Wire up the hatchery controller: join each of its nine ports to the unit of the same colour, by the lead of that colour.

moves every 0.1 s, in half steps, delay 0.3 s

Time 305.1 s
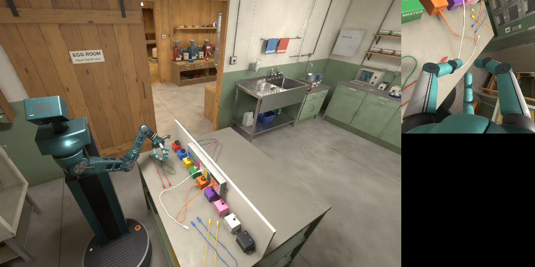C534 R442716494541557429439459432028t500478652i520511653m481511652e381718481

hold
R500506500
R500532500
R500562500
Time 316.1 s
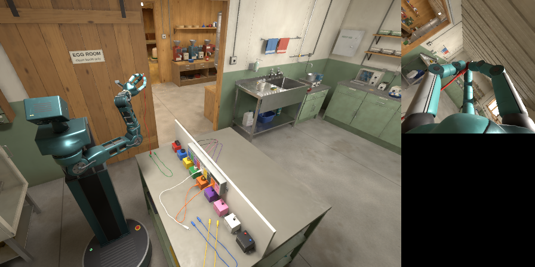C534 R411592541547458578564455437009t500485652i508505650m488507652e399674490

Rm502496499
Rm502496499
Rm502496498
Rm502496498
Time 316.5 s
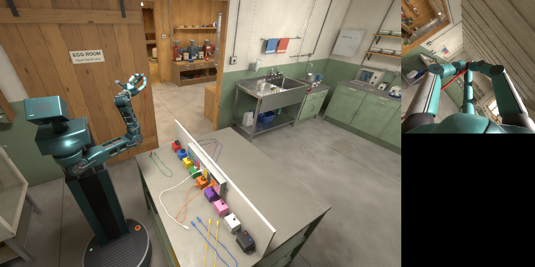C534 R411592541547458578564455437009t500485652i508505650m488507652e399674490

Rm502496498
Rm502496498
Rm502496499
Rm502496499
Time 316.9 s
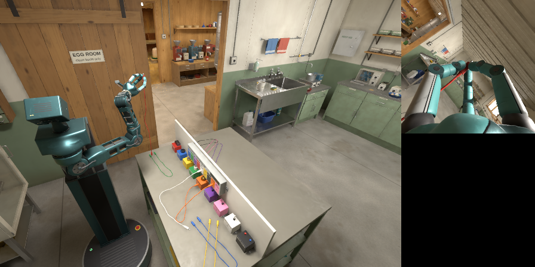C534 R411592541547458578564455437009t500485652i508505650m488507652e399674490

Rm502496499
Rm502496498
Rm502496498
Rm502496498
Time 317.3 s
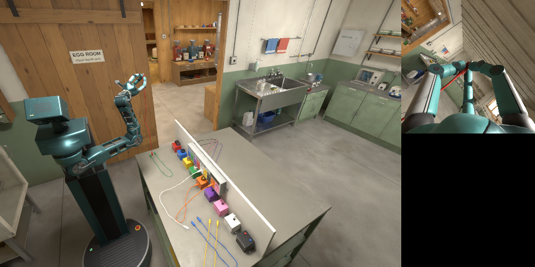C534 R411592541547458578564455437009t500485652i508505650m488507652e399674490

Rm502496498
Rm502496499
Rm502496499
Rm502496499
